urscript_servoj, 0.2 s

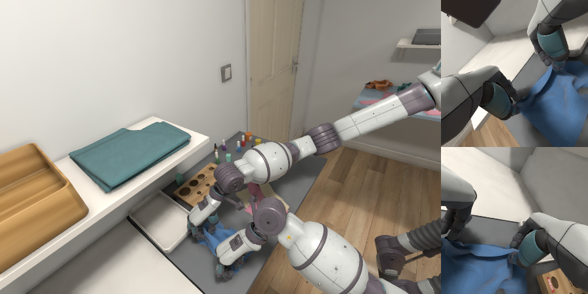R joints 76 1 -57 60 35 -58 13, 866 195 50, 1 1 -100, 82 57 1, 14, tips 22 40 153, 29 74 154, 6 74 154. L joints 41 18 -14 103 -7 -92 48, 738 288 47, 1 1 -100, -80 -60 -1, 8, tips 21 -43 154, 30 -71 154, 6 -72 155. Torso joints 484. Base. Camera 624 604 755, 27 -78 -57, -96 -27 -9
servoj([1.3259, 0.0200, -0.9873, 1.0535, 0.6087, -1.0074, 0.2292]) # right
rq_move(226) # right
set_thumb([0.022, 0.040, 0.153]) # right
set_index([0.029, 0.074, 0.154]) # right
set_middle([0.006, 0.074, 0.154]) # right
servoj([0.7143, 0.3135, -0.2403, 1.7958, -0.1243, -1.6070, 0.8412]) # left
rq_move(238) # left
set_thumb([0.021, -0.043, 0.154]) # left
set_index([0.030, -0.071, 0.154]) # left
set_middle([0.006, -0.072, 0.155]) # left
set_torso([0.484])
set_base([0.000, 0.000, 0.0000])

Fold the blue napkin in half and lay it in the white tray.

servoj([1.3279, 0.0298, -0.9820, 1.0784, 0.6135, -1.0164, 0.2262]) # right
rq_move(218) # right
set_thumb([0.021, 0.038, 0.153]) # right
set_index([0.030, 0.077, 0.154]) # right
set_middle([0.006, 0.078, 0.154]) # right
servoj([0.7184, 0.3113, -0.2418, 1.8137, -0.1353, -1.6226, 0.8448]) # left
rq_move(226) # left
set_thumb([0.021, -0.040, 0.153]) # left
set_index([0.030, -0.076, 0.154]) # left
set_middle([0.006, -0.076, 0.154]) # left
